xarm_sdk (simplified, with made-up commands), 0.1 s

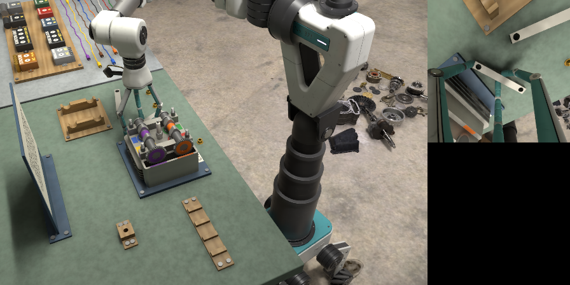R 404 -303 16, 0 0 -100, -96 -29 0, 51, tips 0 -68 198, 13 5 198, -12 5 198. Camera 760 571 777, -42 -60 -68, -82 57 0
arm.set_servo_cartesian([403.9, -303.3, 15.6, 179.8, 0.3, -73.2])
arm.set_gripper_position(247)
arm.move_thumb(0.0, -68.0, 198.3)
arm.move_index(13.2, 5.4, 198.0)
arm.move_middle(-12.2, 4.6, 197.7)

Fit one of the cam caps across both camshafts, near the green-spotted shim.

arm.set_servo_cartesian([403.9, -303.3, 15.5, 179.9, 0.3, -73.2])
arm.set_gripper_position(173)
arm.move_thumb(0.0, -55.0, 198.9)
arm.move_index(-4.9, -0.7, 190.9)
arm.move_middle(4.2, -1.7, 192.2)
